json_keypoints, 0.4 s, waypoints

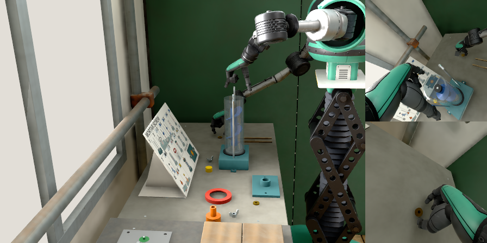R 524 -261 31, 0 0 -100, 97 -25 0, 26, tips 15 18 124, 15 75 125, 6 43 74, -10 40 66, -21 39 59. L 389 46 356, 1 1 -100, -91 41 -1, 72, tips 16 12 123, 15 -105 124, 6 -44 80, -10 -40 66, -22 -39 59. Base. Camera 165 1783 795, 25 -91 -32, -97 -25 -5
{"right": {"points": [523.3, -260.4, 150.9, 501.5, -254.8, 30.8, 546.0, -266.4, 31.0], "thumb": [15.0, 18.3, 124.5], "index": [14.9, 75.2, 124.9], "middle": [6.3, 43.4, 74.0], "ring": [-9.6, 40.1, 65.8], "little": [-21.1, 39.4, 59.5]}, "left": {"points": [387.9, 44.7, 475.6, 347.3, 64.5, 355.4, 430.7, 26.6, 355.9], "thumb": [15.5, 12.1, 123.1], "index": [15.4, -105.2, 123.9], "middle": [6.1, -44.0, 79.6], "ring": [-9.7, -40.1, 65.9], "little": [-21.5, -38.8, 59.4]}, "base": [0.0, 0.0, 0.000]}

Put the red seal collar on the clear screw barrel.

{"right": {"points": [523.2, -260.4, 151.0, 501.5, -254.8, 30.9, 546.0, -266.4, 31.1], "thumb": [15.3, 18.5, 124.4], "index": [14.9, 75.4, 124.8], "middle": [6.3, 43.7, 73.8], "ring": [-9.6, 40.2, 65.4], "little": [-21.6, 39.5, 59.6]}, "left": {"points": [394.9, 50.7, 483.3, 359.2, 68.7, 363.0, 432.9, 32.2, 363.7], "thumb": [15.5, 4.1, 124.1], "index": [15.3, -97.4, 124.8], "middle": [6.1, -44.0, 74.6], "ring": [-9.7, -40.0, 65.9], "little": [-21.3, -38.8, 59.5]}, "base": [0.1, 0.0, 0.000]}
